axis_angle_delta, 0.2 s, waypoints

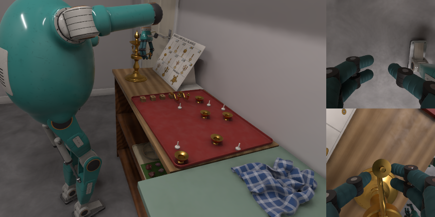R 494 -63 982, -9 -24 -97, -97 -19 14, 26, tips 0 -22 146, 12 21 147, -12 21 146. L 130 330 427, 1 0 -100, 0 -100 0, 20, tips 0 19 146, 12 -18 147, -12 -18 147. Base. Camera -337 -1010 1314, 64 60 -48, 71 -70 8

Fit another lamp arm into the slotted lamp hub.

right position: 0.0 0.0 0.5; gripper: 2.6; thumb: 0.0 0.0 0.0; index: 0.0 0.0 0.0; middle: 0.0 0.0 0.0
left gripper: 2.0; thumb: 0.0 0.0 0.0; index: 0.0 0.0 0.0; middle: 0.0 0.0 0.0
base: 0.0 0.0 0.0
